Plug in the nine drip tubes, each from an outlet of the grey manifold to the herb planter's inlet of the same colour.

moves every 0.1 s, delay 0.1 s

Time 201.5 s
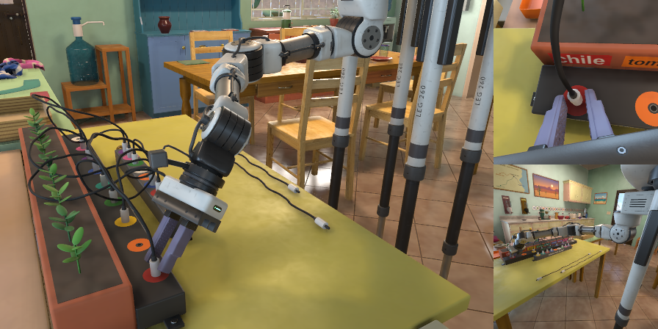C522 R470594379457576451426501567024e499535498

R511483511
R513478514
R513477515
R513476516502499500500e492482515
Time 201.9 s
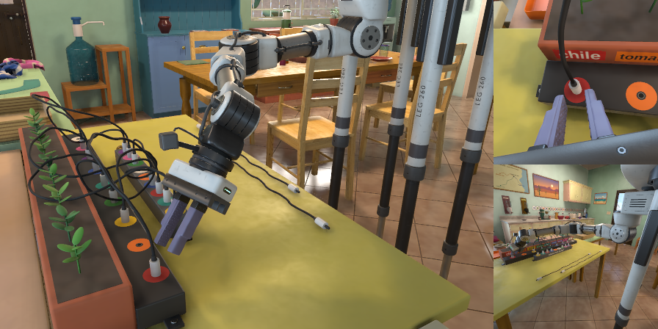C522 R475587384457576451426502567024e495531504

R515476516503498500500e494480512
R514478519505497500500e494482513
R511481523506497499500
R508489529508496499500
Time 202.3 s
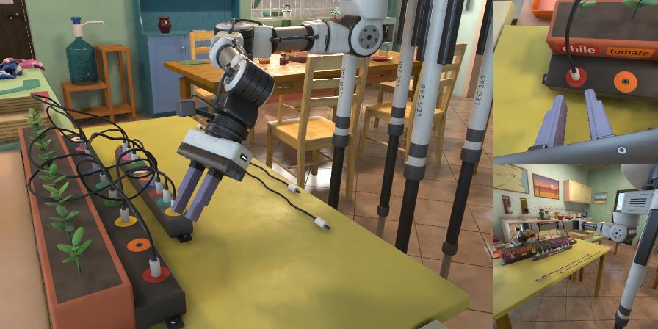C522 R481577392459578453424498565024e493523510

R504493534509495499500e493485522
R503498539512493498500
R502500542514492498500
R501501547517490498500
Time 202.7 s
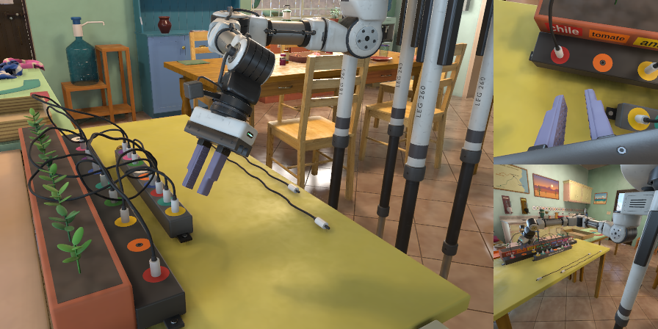C522 R482574407464585462418491557024e490518520

R500503551519489498500e496485525
R499504555521488497500e497484526
R499505559522488497500e498486525
R499507561523488497500e499487524
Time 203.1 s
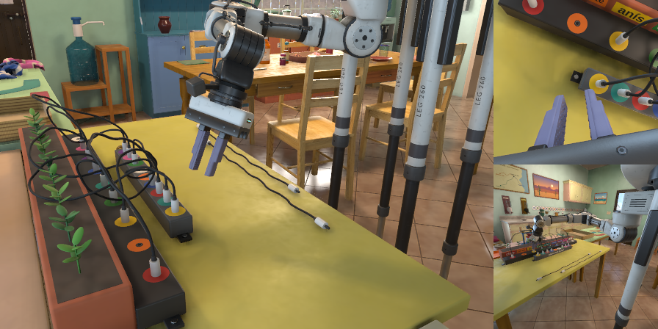C522 R482575429471594481410480538024e488512531

R499507561523487497500e500487524
R499507560523487497500e501487521
R498507560523487497500e502487519
R498507561523487497500
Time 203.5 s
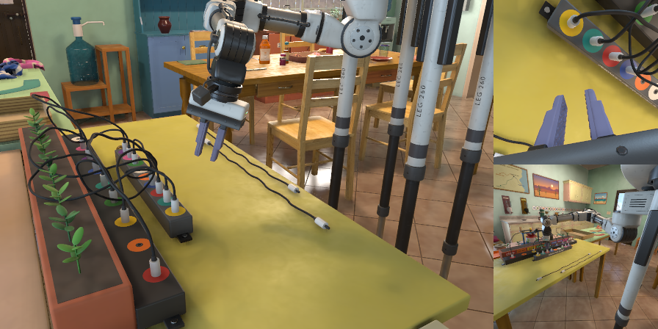C522 R482578454475597507404474513024e488506541

R498508561523487497500
R498508561523488497500e503490517
R498509560523488498500e504487514
R498509560523487498500
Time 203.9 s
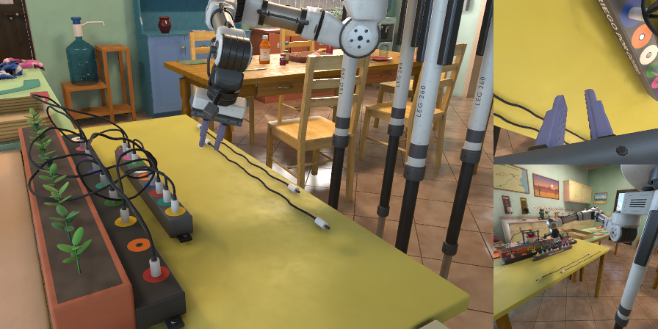C522 R481581480474591533403477487024e490502549

R498509560523487497500
R498509560522488497500
R499510561521488498500e504492515
R498511562519489498500e506489517
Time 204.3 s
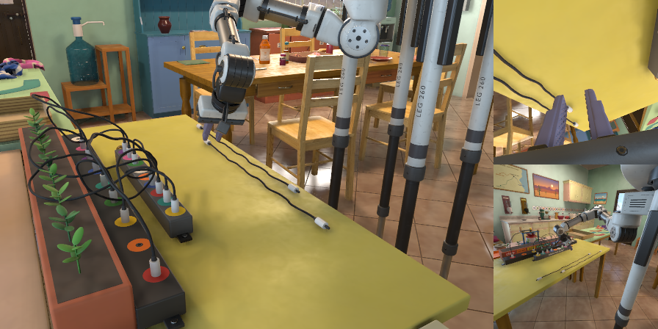C522 R480585506468577555408489463024e491499556

R498511563516491498500
R498511560511494499500
R499510554506497499500
R499508541503499500500
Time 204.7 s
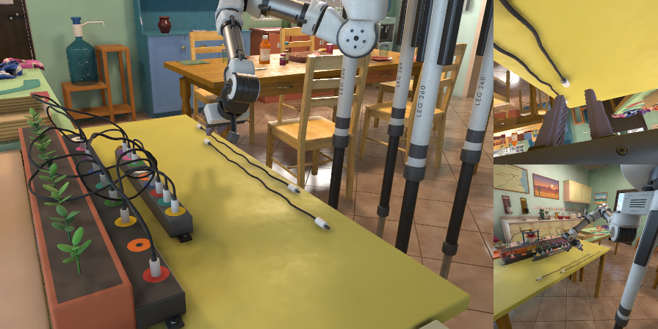C522 R479590532462566565413499451024e495497568

R500505527
R500503513
R500501505
hold
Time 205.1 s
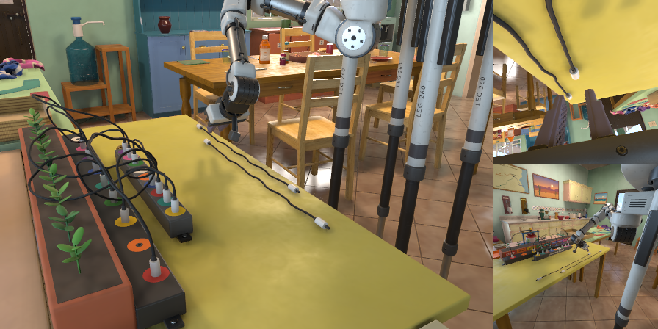C522 R478592542462565566413500450024e497496573

hold
R499501500
R497505505e500500500
R494511511
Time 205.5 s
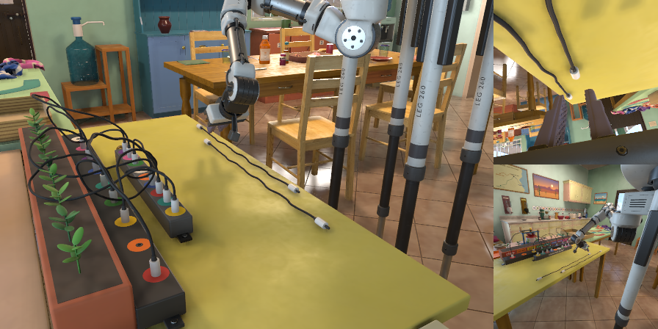C522 R478593543462565566413500450024e497496573

R490517517e501512512
R488523521500501500500e502524522
R488522520e502524520
R491519515
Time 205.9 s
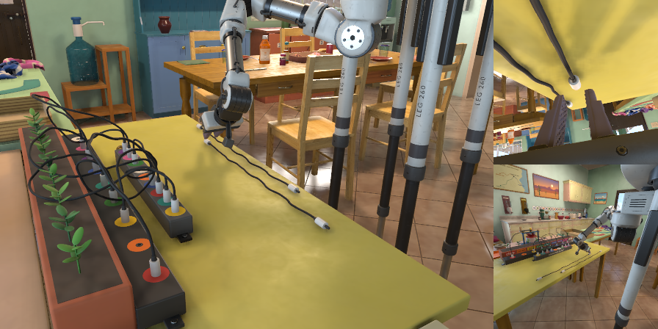C522 R473602550463565566413500451024e497504580

R495513509500500500500
R498509504
R499504502
hold
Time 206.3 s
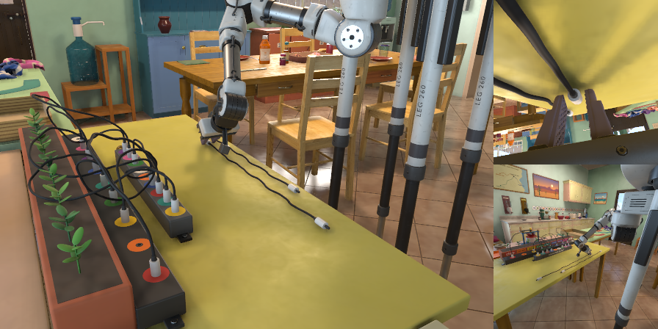C522 R472606553463565567413500451024e497506581

R500500500
R500500499500500500476
hold
hold
hold
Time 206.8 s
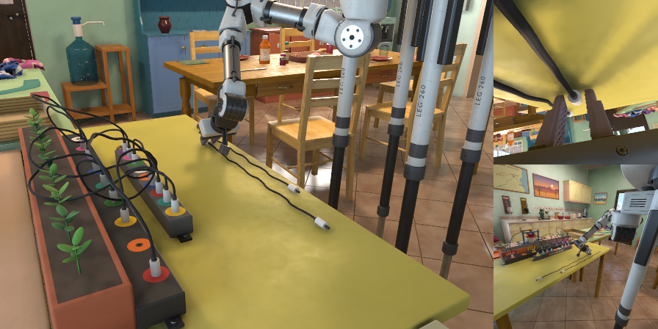C522 R472606553463565567413500451014e497506581

hold
hold
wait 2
R500491499
R500481496499501500500
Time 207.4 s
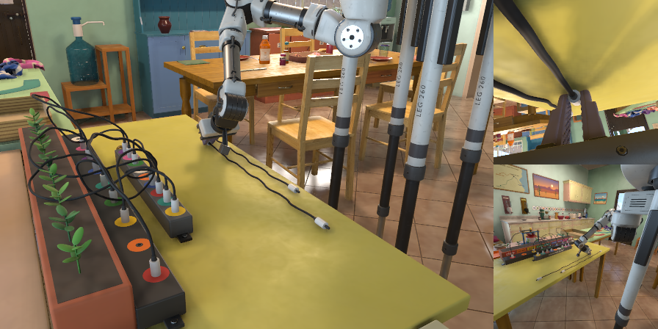C522 R472604553463565566413500451013e498505581

R498470486494504501500
R497463476488508502500
R495467468481512504500e512481511
R494476463475516505500
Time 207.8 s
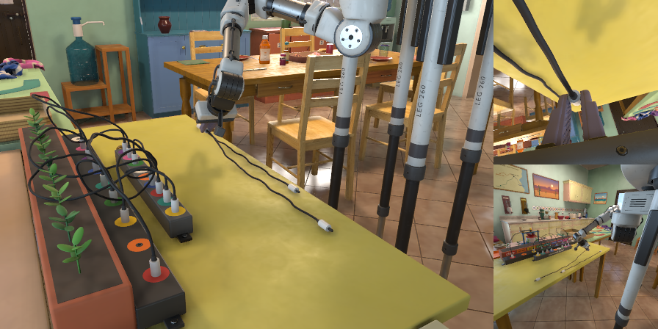C522 R471591544468574559408490462013e502497584

R493484461473518506500
R493489461472518506500
R493493462472518506500
R493495461472518506500
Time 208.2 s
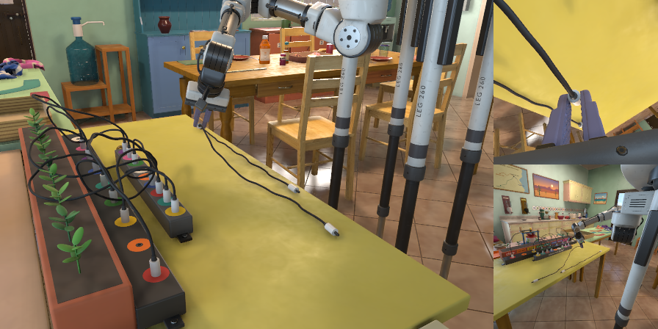C522 R468585527474591533404473496013e504501591

R492497460472518506500e503520513
R491498461472517506500e503522512
R491499461472517506500e503526512
R492501461472518506500
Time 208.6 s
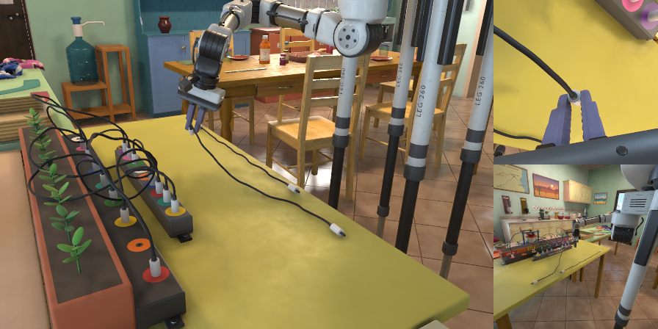C522 R465584510471596501410472533013e505511596

R491502460472518506500
R490502460472518506500
R489503460472518506500
R487504459473517506500
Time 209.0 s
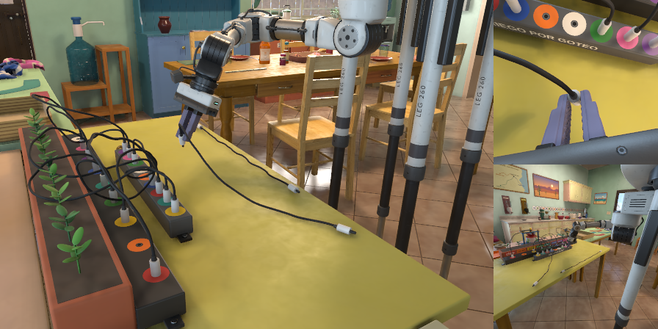C522 R461585493460587473425486565013e505527597

R482506454477514505500e493543484
R477508452483511504500e486535471
R474508458491506503500e483521467
R474507468e484509470
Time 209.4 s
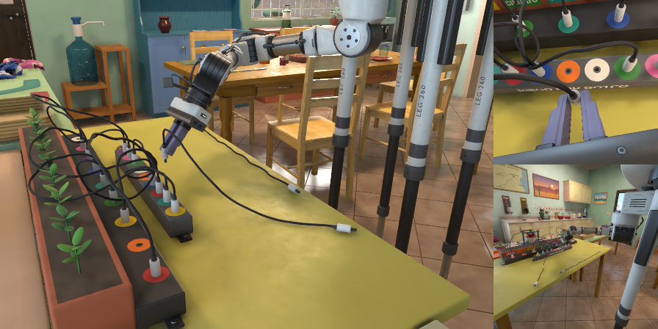C522 R452587474450577459437501578013e500542587

R479504480499500501500e489502479
R486503488
R493501495
hold
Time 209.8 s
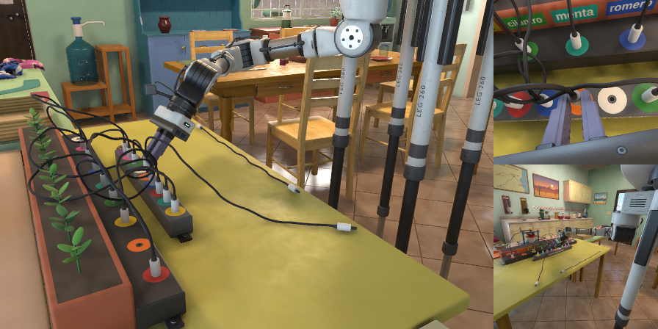C522 R445589468450576458437501578013e497543581

hold
hold
hold
hold
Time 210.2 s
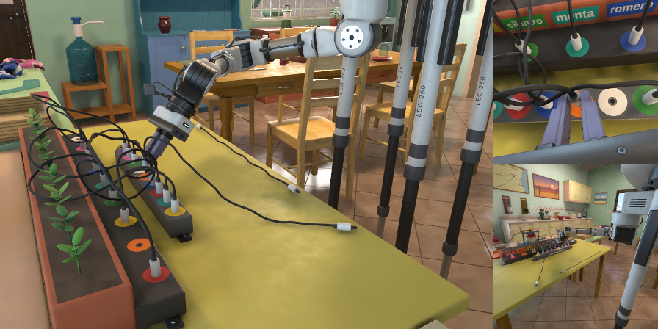C522 R445589468450576459437501578013e497543581

R500502500
R500504500
R500504500
R500503500
